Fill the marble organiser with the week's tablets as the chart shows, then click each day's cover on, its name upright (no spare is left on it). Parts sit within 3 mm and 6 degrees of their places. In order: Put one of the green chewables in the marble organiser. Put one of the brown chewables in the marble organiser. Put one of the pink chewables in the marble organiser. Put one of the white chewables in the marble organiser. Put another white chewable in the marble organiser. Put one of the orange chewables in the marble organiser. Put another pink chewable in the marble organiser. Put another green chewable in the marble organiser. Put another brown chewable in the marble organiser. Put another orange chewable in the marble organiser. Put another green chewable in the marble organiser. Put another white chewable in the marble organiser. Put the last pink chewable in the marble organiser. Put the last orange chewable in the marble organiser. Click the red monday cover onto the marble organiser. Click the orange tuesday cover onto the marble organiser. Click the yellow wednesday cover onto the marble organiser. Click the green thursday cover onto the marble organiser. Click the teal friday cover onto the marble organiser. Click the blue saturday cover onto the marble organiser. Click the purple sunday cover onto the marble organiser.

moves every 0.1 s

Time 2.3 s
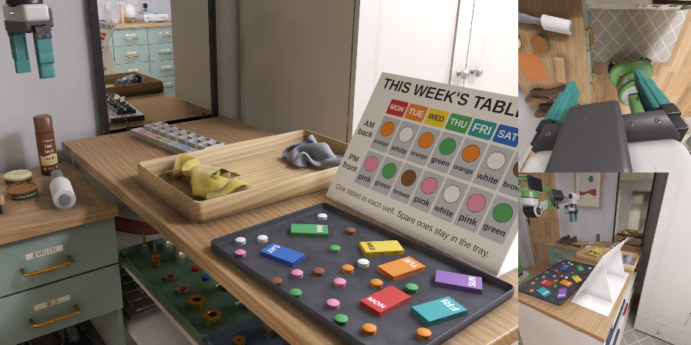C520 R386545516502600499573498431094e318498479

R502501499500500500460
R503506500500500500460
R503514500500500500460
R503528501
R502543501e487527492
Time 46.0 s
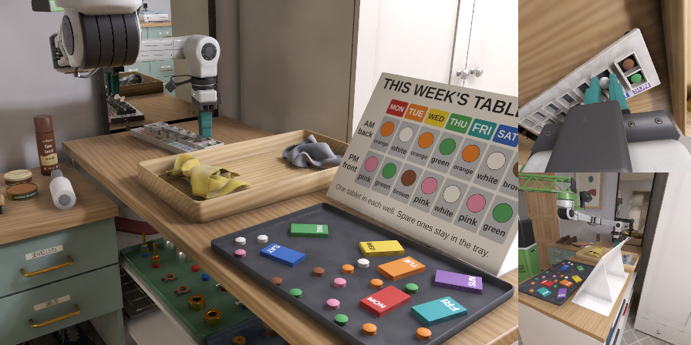C520 R459603611500600500534500406018e390542569

R500510501499500500513
hold
hold
hold
hold
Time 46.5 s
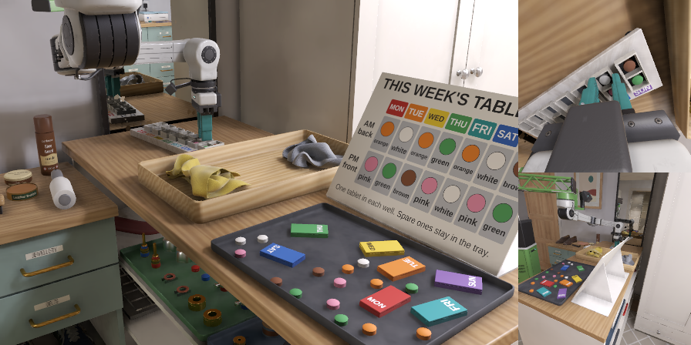C520 R459606611500600499534499406026e390543569

hold
hold
hold
R501492501
R501480499e494481501
R503469492500502500500
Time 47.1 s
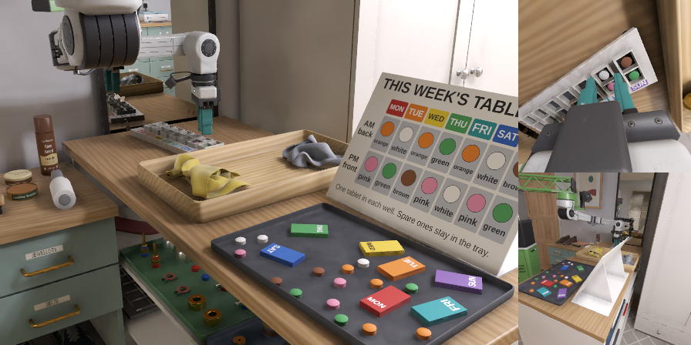C520 R459599611500600500533500406031e389540569

R506467481500503500500
R510475466500504501500
R514487454500506501500
R517497445500508500500e496496498
R518501440499508500500e497499499
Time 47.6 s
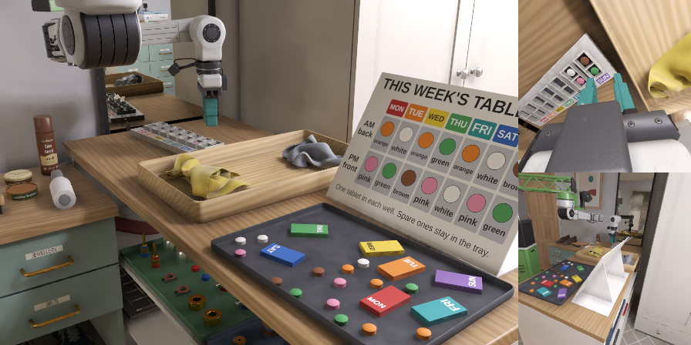C520 R466590588500600501523501403031e387535569

R518502437499508500500e504499502
R518503437499508500500
R518503437499508500500
R519502437499508500500
R519502437499509500500
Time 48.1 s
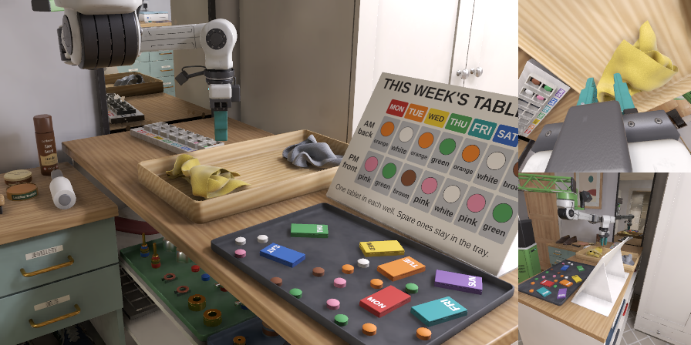C520 R474590558500600501510501401031e394538572

R519502437499509500500e540500515
R519502437499508500500
R519502437499508500500
R518502437499508500500
R518502437499508500500
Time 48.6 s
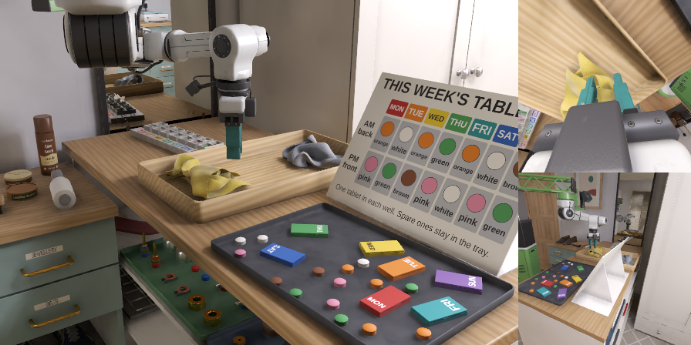C520 R484590525500600500495500400031e422541579

R518502437499509500500e589502496
R519502437499509500500e596487489
R519502438500508500500e599483479
R518503439500508500500e594492468
R517510441499508500500e582505459
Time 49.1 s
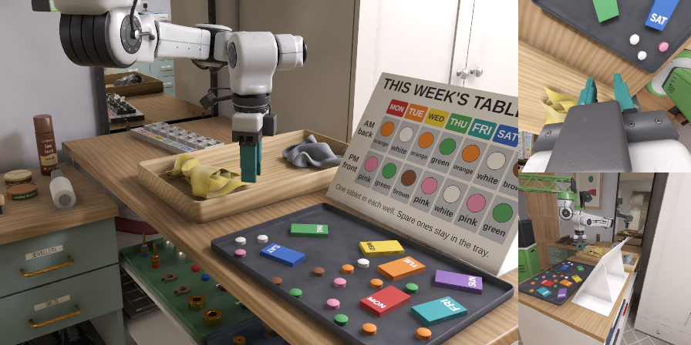C520 R494590488500600501478501402031e470539571

R515519447499507500500e567512456
R512530460499505500500
R508536474499503500500
R505533488
R503526496
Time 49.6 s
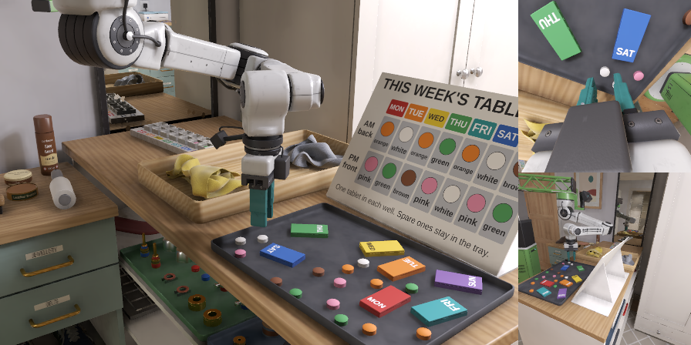C520 R499605472499600500472500404031e489549556

R501515500
hold
R500502501500501500500
hold
hold
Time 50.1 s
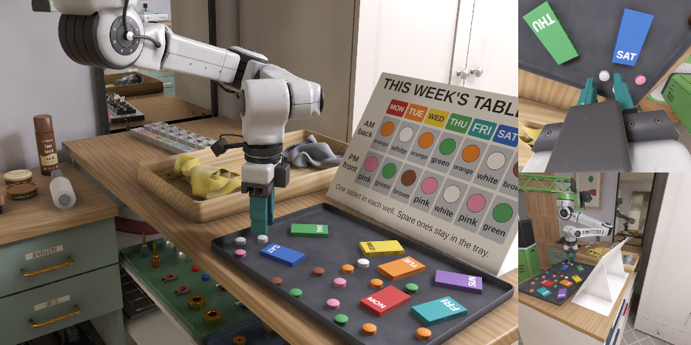C520 R499607472500600500471500404031e489551555

R501509501
R501516501500500500495
R501516501
R501511501
hold
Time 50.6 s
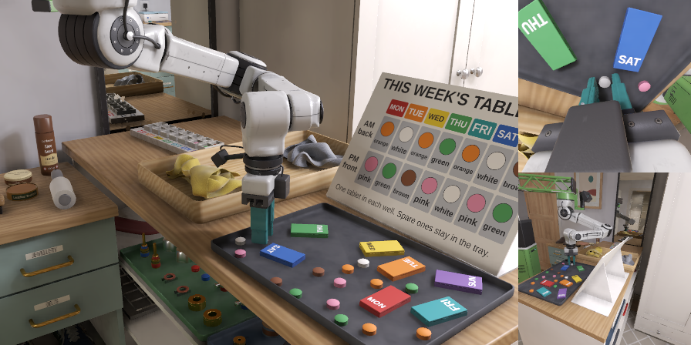C520 R499613472500600500471500404026e488554555

R501503501
hold
R500502501500500500475
hold
hold
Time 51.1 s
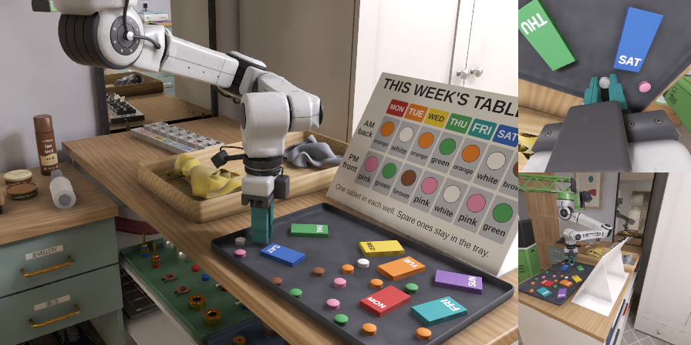C520 R499613472500600500471500404018e488554555

hold
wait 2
R501489501e507489499
R500475503e508481501
R498461510500499500500e504474506
R494455519499498500500e493470516
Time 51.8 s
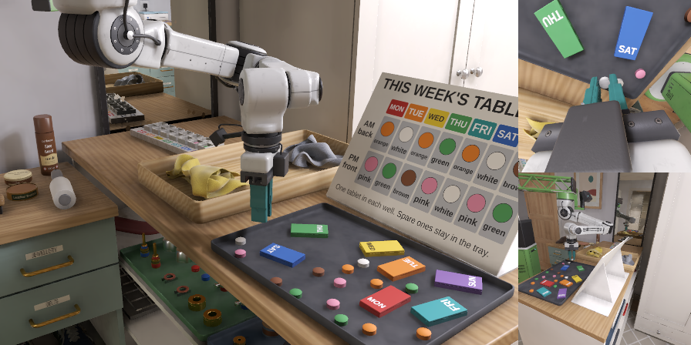C520 R498600475500600500472500404018e488548557

R489461533500496500500
R484473546500495500500
R481486555500494500500
R479496559500494501500
R479502560500494501500
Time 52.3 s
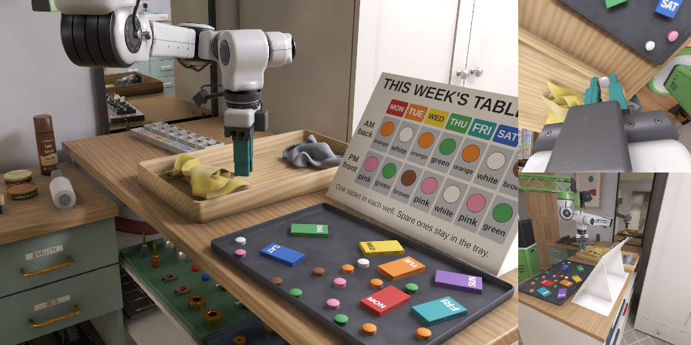C520 R488590500500600499481499402018e459539575

R479503560500494501500
R479502560501493500500e412485510
R479502560501493500500e414484501
R478502561500494500500e418485491
R479502561500494500500e427495484
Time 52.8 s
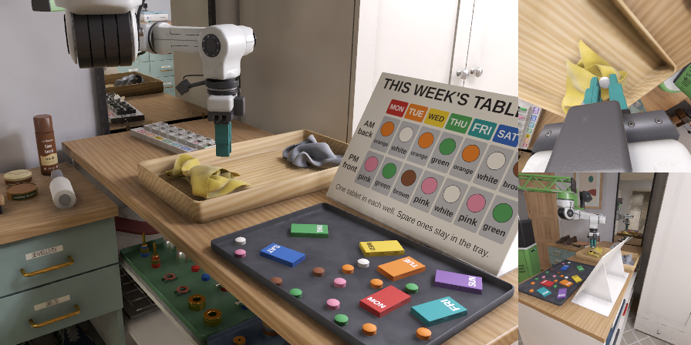C520 R477590532500600499493499400018e412534578

R479501560501494500500e436499481
R479502560501494500500e446502479
R479502560500494500500e456502479
R480502560500493500500e466496482
R479502560501493501500e471494485
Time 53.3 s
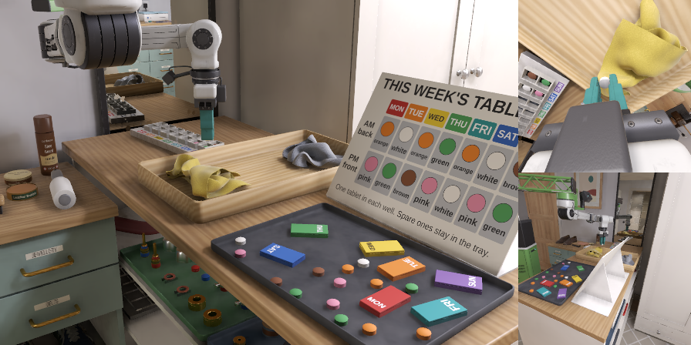C520 R465590563500600499505499400018e384536567

R479502561501494501500e478501487
R480502560500494500500
R480502560500494500500
R480501560501494500500
R480502560501494500500
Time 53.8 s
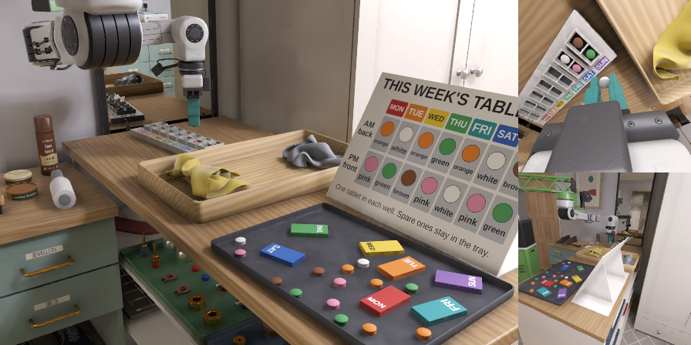C520 R453590594500600499515499401018e378537563

R481508557501494500500e502495502
R484516551501494500500e504498503
R488524539501496501500e505503503
R493529527501497500500
R498527514e503515499
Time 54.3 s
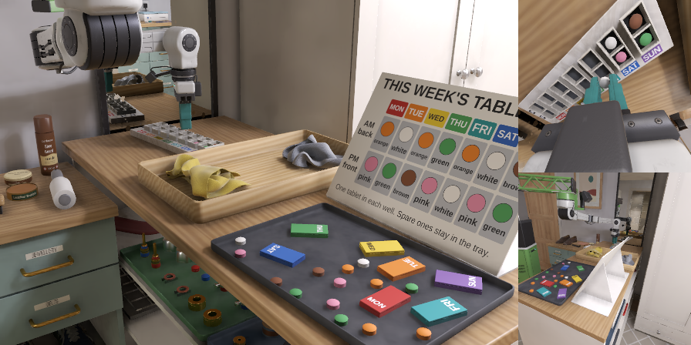C520 R445600614500600499523499403018e381539565

R501521506e500513497
R502512502
R501505501
hold
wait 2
R501506500
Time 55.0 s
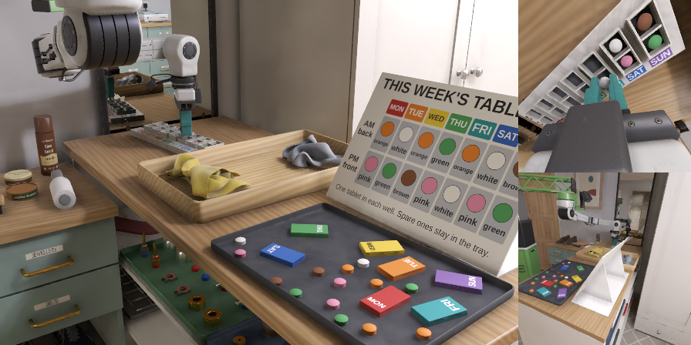C520 R445604615500600500523500403018e382543564

R501510500500500501513
R501509501
hold
R500502501
hold
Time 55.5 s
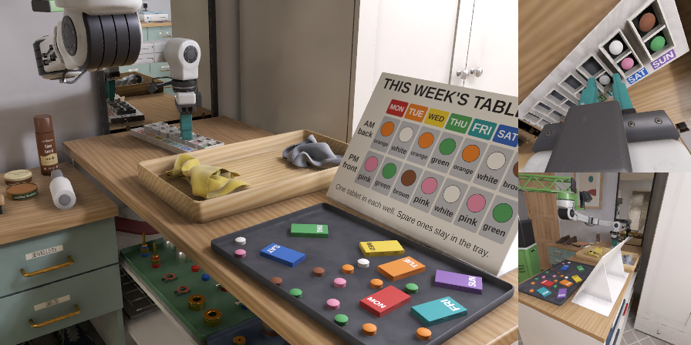C520 R445606615500600500523500403031e382545564

hold
hold
hold
R501491501
R502480499
R505469492
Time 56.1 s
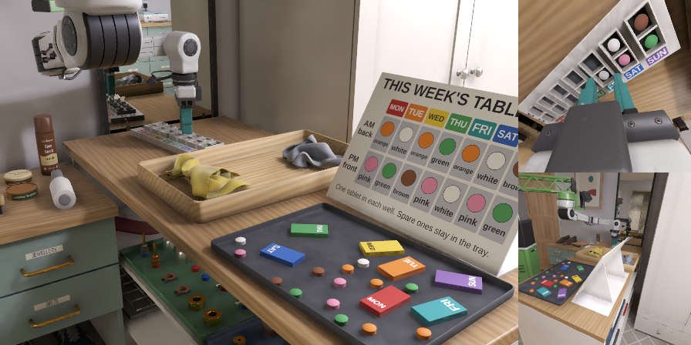C520 R446600614500600500523500403031e382543564

R510466483
R517475468e492484498
R524488456e494491498
R529497447e499498500
R531501443e506503503
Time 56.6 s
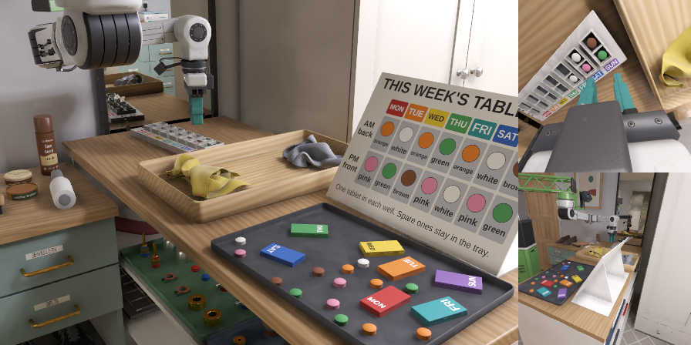C520 R457590593500600501523501403031e380538565

R532502441e511504506
R532502441e516504509
R532503440e520505511
R532503440e528504514
R532502440e538505516
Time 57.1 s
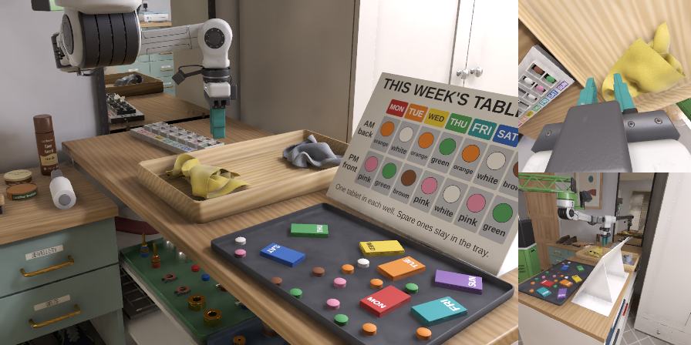C520 R473590561499600501523501403031e391541570

R532502441e546502518
R532502441e551487521
R531502441e562486518
R532501441e570495513
R532502440e578502506
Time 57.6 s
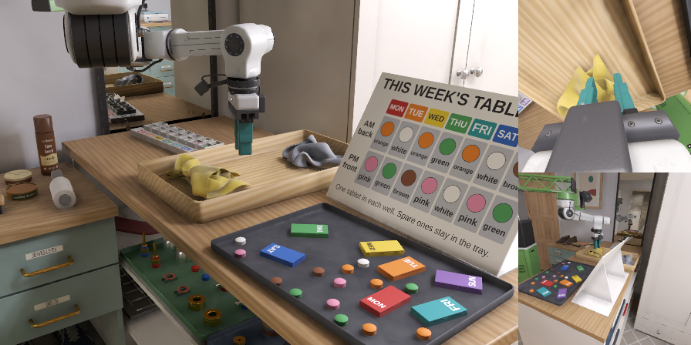C520 R490590530499600500523500403031e421540579

R532502441
R531502441
R531501441
R532502440
R532502441e580499466
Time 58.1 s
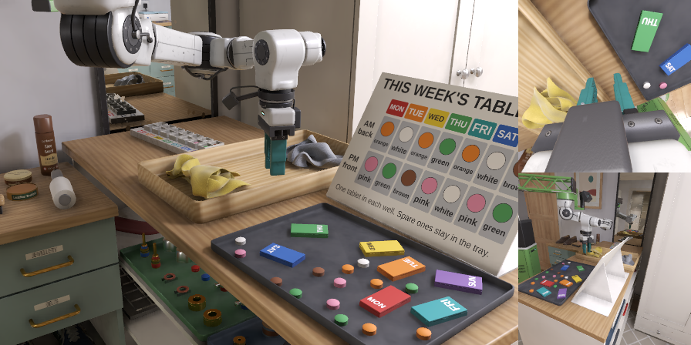C520 R507590498499600500523500403031e464544572

R532502441e575498459
R531501441e569496454
R531502441e562497450
R532501441e556495446
R532503441e549495445
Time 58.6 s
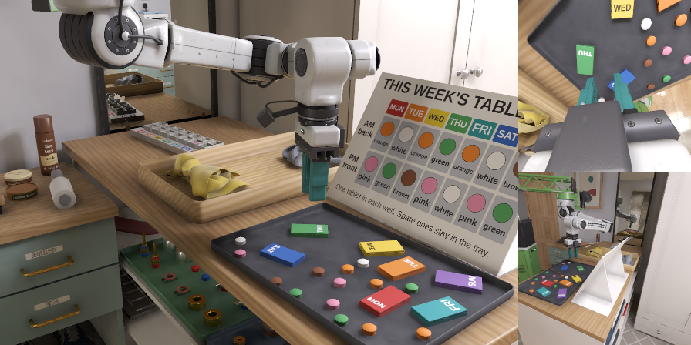C520 R523590466499600500523501403031e498543549

R530510445e540498446
R527519451e530503452
R521530463
R515537475
R508534489
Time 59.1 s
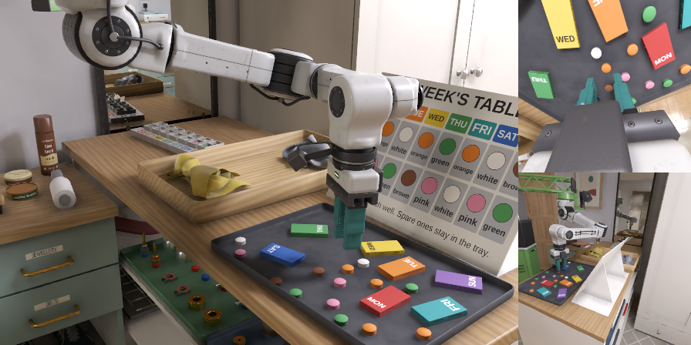C520 R533601446499600500523501403031e512548526

R504526498
R502515502
hold
hold
hold
hold
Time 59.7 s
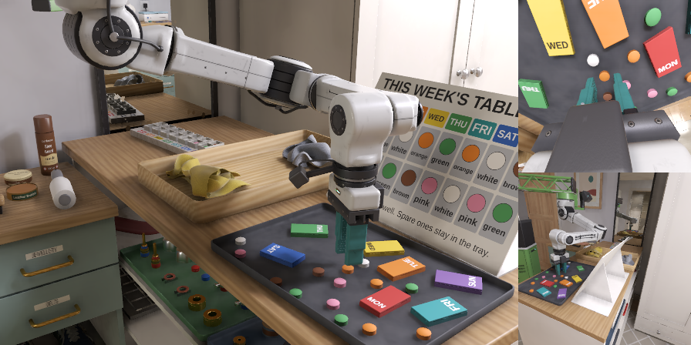C520 R534607445499600500523500403031e511552525

R501510501500500499500
R501517501500500499495
R500516501e500502498
R501510501e502498498
R501506501
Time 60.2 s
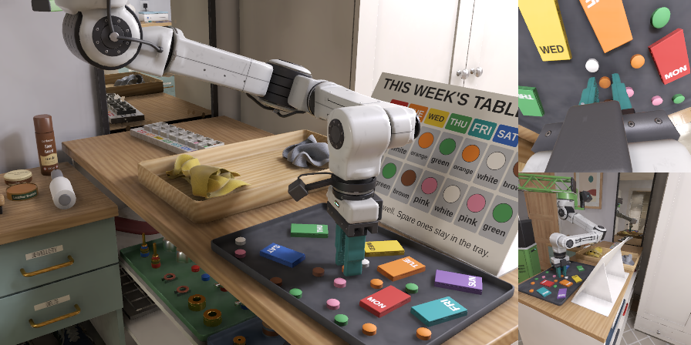C520 R534613445500600500523500403026e511554525

hold
hold
R500501501500500500475
hold
hold
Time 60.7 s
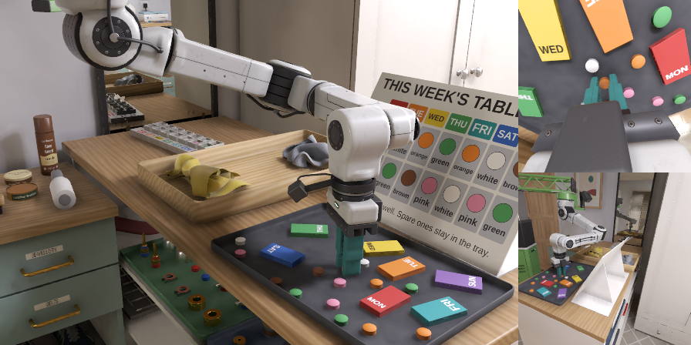C520 R534613445500600500523500403017e511554525

hold
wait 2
R501489501
R500475503
R496461510
R492455519e500472517
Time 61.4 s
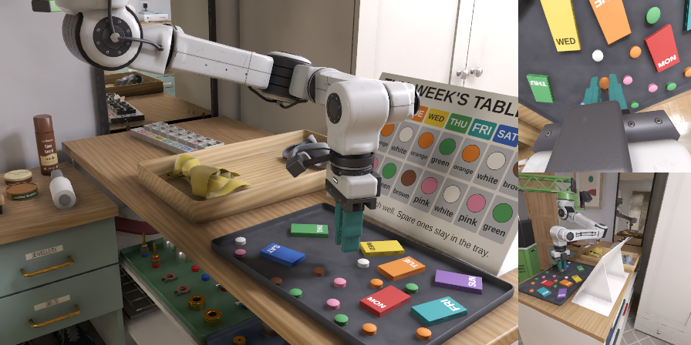C520 R533601448501600500523500403017e511550527

R486460532
R481472544
R477487553
R475497557e464496547
R474502559e457497548
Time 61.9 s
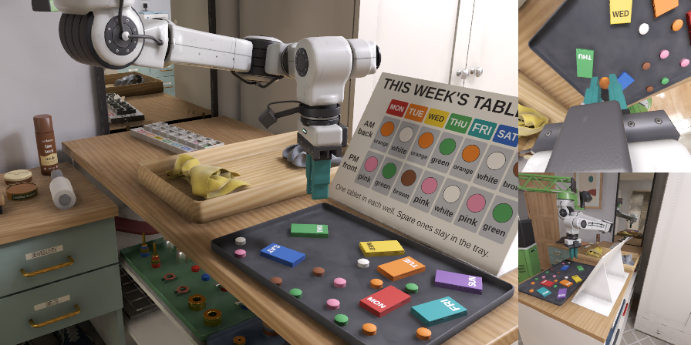C520 R522590472501600500523499403017e498544549

R473502559e451496547
R473503559e445497545
R473503559e441496540
R473502559e436494536
R473502559
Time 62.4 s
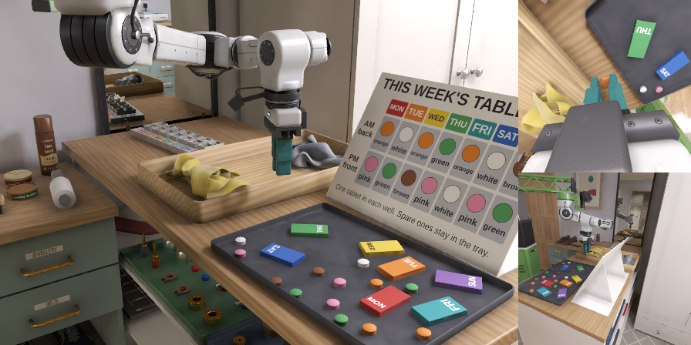C520 R507590503501600500523500403017e467543571

R474502559
R474502558
R474502558
R474502559e430489505
R474502559e435487499
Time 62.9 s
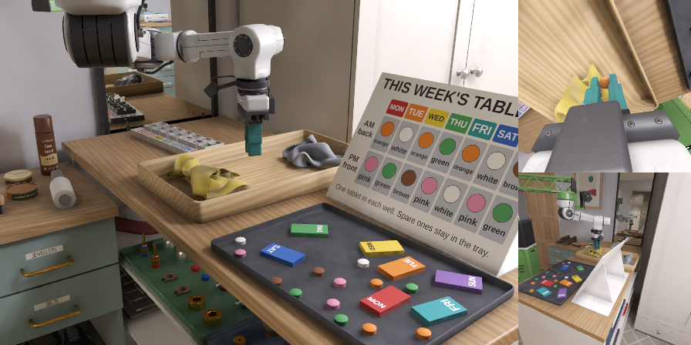C520 R492590533501600500523500403017e427541579

R474502558e438488495
R474502558e442490491
R474501559e449491488
R474501559e456491487
R474502558e463491487
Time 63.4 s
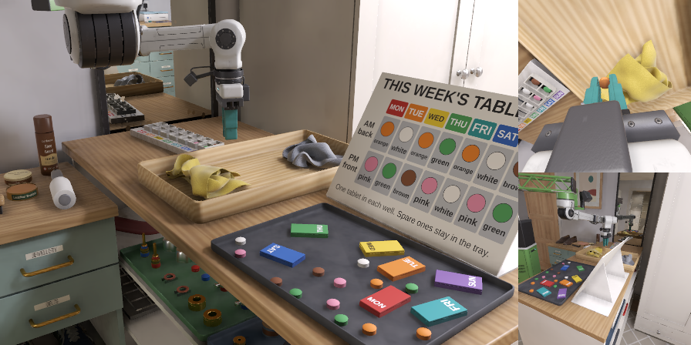C520 R478590563500600500523499403017e398538574

R474502558e468491488
R474502558e473490489
R474502559e479491491
R474502559e484491493
R474502559e490498495
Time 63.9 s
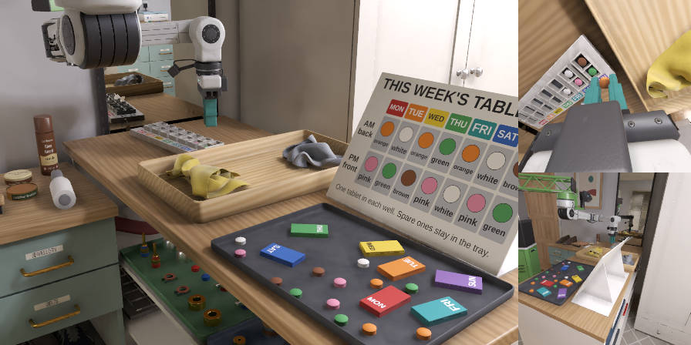C520 R464590594500600499523499403017e386535569

R474502558e495501497
R476509554e498499499
R478516549e502501501
R484524538e503505501
R490529526e504513500
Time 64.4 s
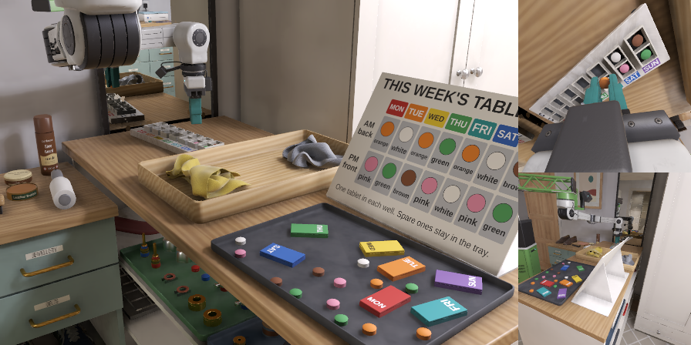C520 R452595617501600499523499403017e387538568

R496527513e502515498
R500521505
R501512501
hold
hold
hold
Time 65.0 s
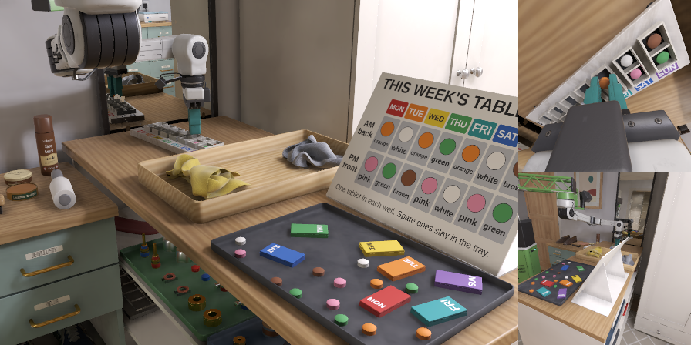C520 R451604620501600500523500403017e388544568

R502506501
R502510501499500501513
hold
R501504501500500500500
hold
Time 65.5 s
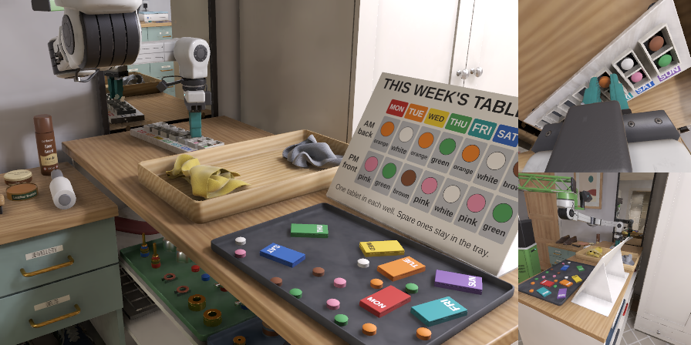C520 R451606620500600500523500403024e389545568

hold
hold
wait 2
R500491501
R501479500
R504469492
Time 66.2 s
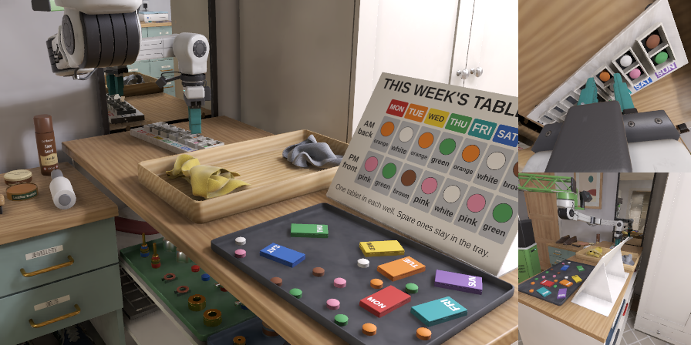C520 R451603620500600500523500403030e388543568

R509467482
R514475468e490484498
R519488456e491491497
R523497446e494498497
R526500442
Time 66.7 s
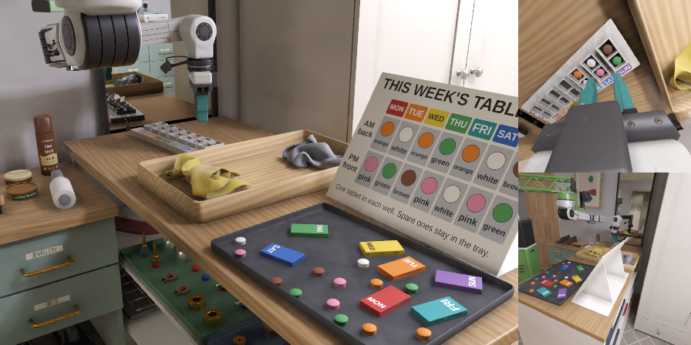C520 R459590601500600500523500403030e385538567

R526502440
R526503439
R526503439e515502507
R526503439
R527502439
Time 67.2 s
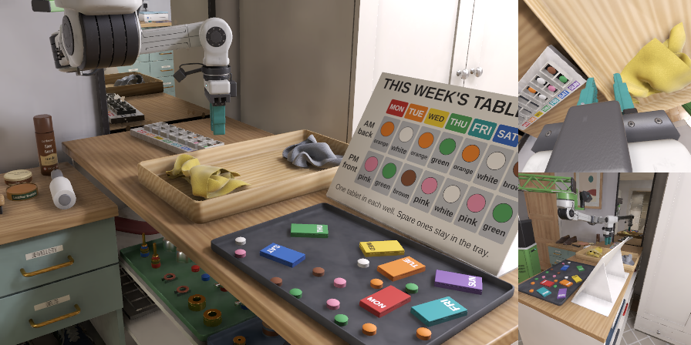C520 R473590569500600500523500403030e391542570

R527502439e535495515
R526502440e543485517
R526502440e552490516
R526502439e560500513
R526502439e569505508
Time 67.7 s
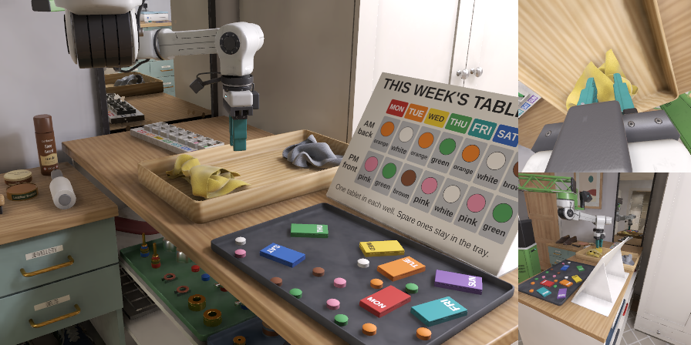C520 R486590537500600500523500403030e416541578

R526502440e575505503
R526502440e581499497
R526502440e585484492
R526501440e587485482
R526501440e584494473
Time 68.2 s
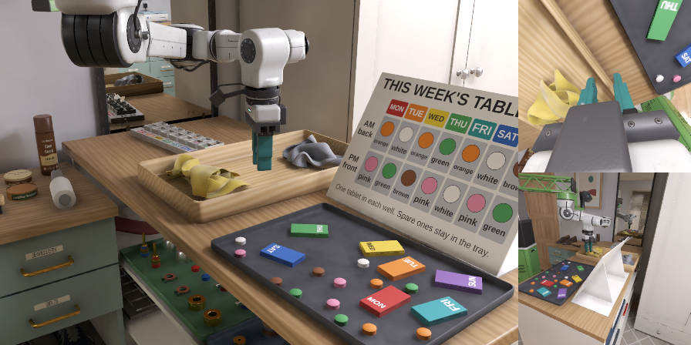C520 R499590508500600500523500403030e458539576

R526502439e581500463
R526502439
R526501440
R526501440
R526501440
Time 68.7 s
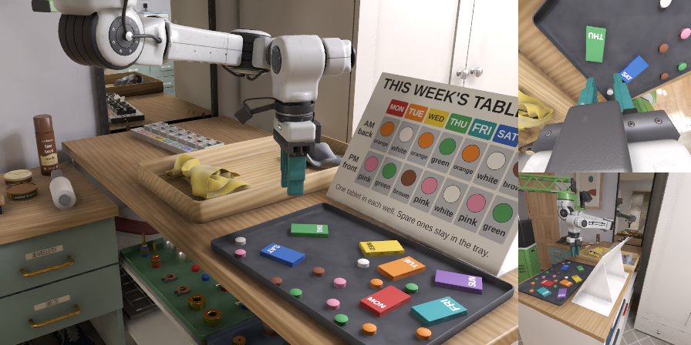C520 R514590472500600500523500403030e495541553

R526502440e549493441
R526503441
R525510444
R522519450
R518530462
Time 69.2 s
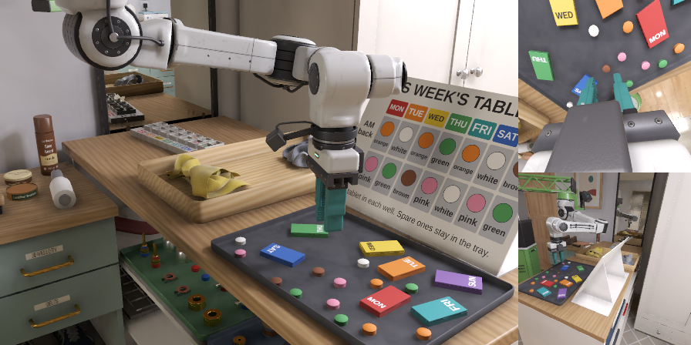C520 R526593442499600500523500403030e515542524

R513536475e508511472
R507534489
R504526498
R501515501
hold
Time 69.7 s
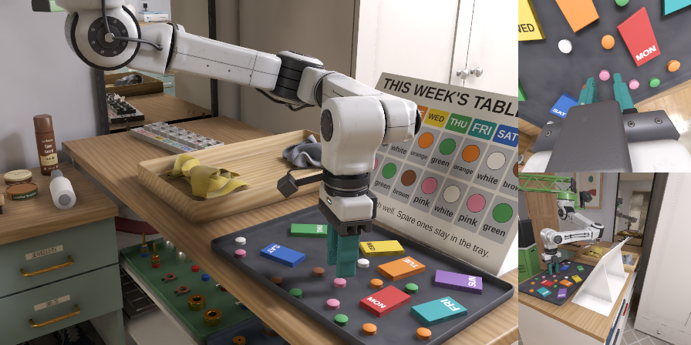C520 R529607435500600500523500403030e516548517

R501502502
hold
hold
hold
R501510501
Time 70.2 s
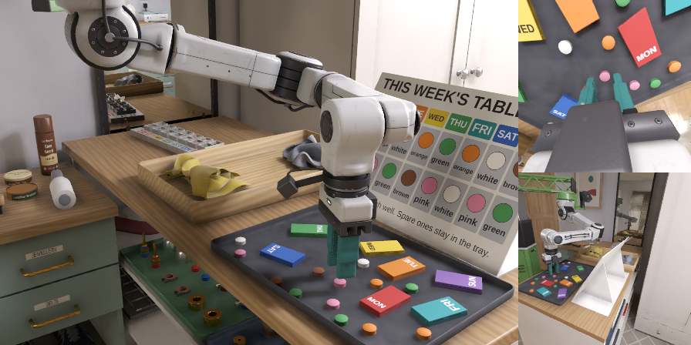C520 R529607435500600500523500403030e516549517

R501517501500500500495
R500517501
R500511500
hold
hold
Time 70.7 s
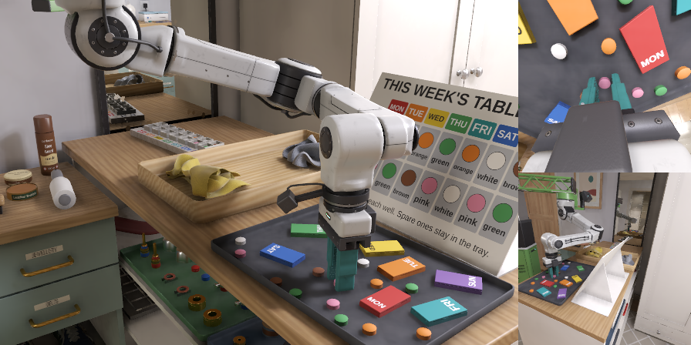C520 R529613435500600500523500403025e515552517

R501501501500500500475
hold
hold
hold
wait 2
R500489501
